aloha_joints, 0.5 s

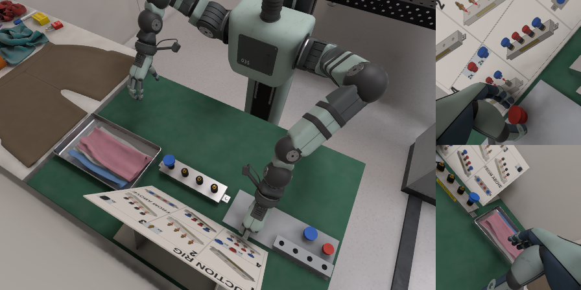R joints 156 56 56 130 72 -7 -21, 430 -247 176, -1 0 -100, 100 1 -1, 81, tips 12 -11 103, 18 88 105, 4 90 105, -11 90 102. L joints 129 27 29 91 30 0 -26, 619 241 36, 1 0 -100, -100 -2 -1, 39, tips 13 -13 105, 20 -64 105, 6 -65 105, -8 -34 56. Torso joints 618. Base. Camera 832 267 802, -45 -27 -85, -51 86 -1
[2.244, 0.468, 0.499, 1.584, 0.519, 0.000, -0.448, 0.49, 0.013, -0.013, 0.105, 0.020, -0.064, 0.105, 0.006, -0.065, 0.105, -0.008, -0.034, 0.056, 2.727, 0.978, 0.972, 2.261, 1.263, -0.121, -0.362, 1.00, 0.012, -0.011, 0.103, 0.018, 0.088, 0.105, 0.004, 0.090, 0.105, -0.011, 0.090, 0.102, 0.618, 0.000, 0.000, 0.000]

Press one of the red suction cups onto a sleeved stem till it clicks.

[2.233, 0.469, 0.496, 1.583, 0.511, 0.010, -0.448, 0.42, 0.012, -0.018, 0.105, 0.020, -0.062, 0.105, 0.006, -0.061, 0.105, -0.008, -0.034, 0.055, 2.727, 0.978, 0.972, 2.261, 1.263, -0.121, -0.362, 1.00, 0.012, -0.011, 0.103, 0.018, 0.089, 0.104, 0.004, 0.089, 0.105, -0.011, 0.090, 0.102, 0.618, 0.000, 0.000, 0.000]
